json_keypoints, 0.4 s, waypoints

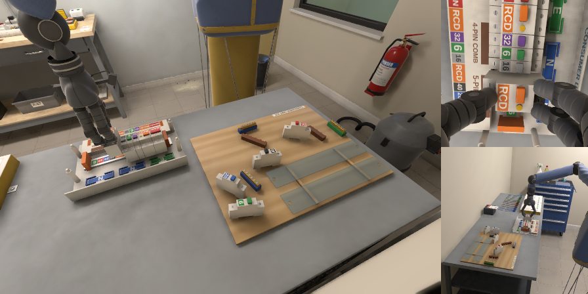R 741 -456 975, 1 0 -100, 94 34 1, 39, tips 0 -31 176, 15 30 178, -15 30 178. Base. Camera 1186 -134 1337, -70 1 -71, 5 100 -3
{"arm": {"points": [739.8, -456.2, 1095.3, 713.4, -465.6, 975.0, 768.4, -445.8, 975.6], "thumb": [0.0, -30.7, 176.2], "index": [15.2, 30.3, 177.7], "middle": [-15.2, 30.3, 177.9]}, "base": [0.0, 0.0, 0.000]}

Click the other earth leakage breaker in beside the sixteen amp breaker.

{"arm": {"points": [739.3, -454.5, 1059.5, 720.2, -461.3, 939.3, 761.2, -446.6, 939.8], "thumb": [0.0, -1.2, 164.5], "index": [15.2, 8.3, 170.8], "middle": [-15.2, 7.3, 170.9]}}
